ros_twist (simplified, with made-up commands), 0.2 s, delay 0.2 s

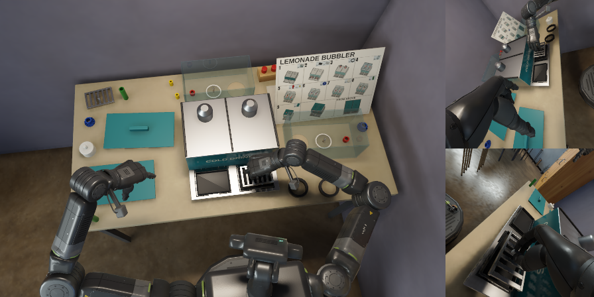R 499 -82 90, 9 1 -100, -5 100 1, 3, tips 15 38 123, 22 57 125, 4 57 125, -13 52 121, -27 54 109. L 441 318 302, -4 6 -100, -57 82 7, 65, tips 15 8 124, 15 -101 125, 7 -43 74, -10 -40 66, -22 -39 59. Base. Camera 133 101 1343, 36 -5 -93, -12 -99 1

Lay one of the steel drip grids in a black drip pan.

right_twist: {linear: {x: 0.000, y: 0.001, z: -0.010}, angular: {x: 0.10, y: -0.08, z: 0.00}}
right_gripper: {position: 0.000}
right_thumb: {thumb_x: 0.000, thumb_y: 0.000, thumb_z: 0.000}
right_index: {index_x: 0.000, index_y: 0.000, index_z: 0.000}
right_middle: {middle_x: 0.000, middle_y: 0.000, middle_z: 0.000}
right_ring: {ring_x: 0.000, ring_y: 0.000, ring_z: 0.000}
right_little: {little_x: 0.000, little_y: 0.000, little_z: 0.000}
left_twist: {linear: {x: 0.000, y: 0.000, z: 0.000}, angular: {x: 0.00, y: 0.00, z: 0.00}}
left_gripper: {position: 0.066}
left_thumb: {thumb_x: 0.000, thumb_y: 0.000, thumb_z: 0.000}
left_index: {index_x: 0.000, index_y: 0.000, index_z: 0.000}
left_middle: {middle_x: 0.000, middle_y: 0.000, middle_z: 0.000}
left_ring: {ring_x: 0.000, ring_y: 0.000, ring_z: 0.000}
left_little: {little_x: 0.000, little_y: 0.000, little_z: 0.000}
cmd_vel: {linear: {x: 0.000, y: 0.000}, angular: {z: 0.00}}
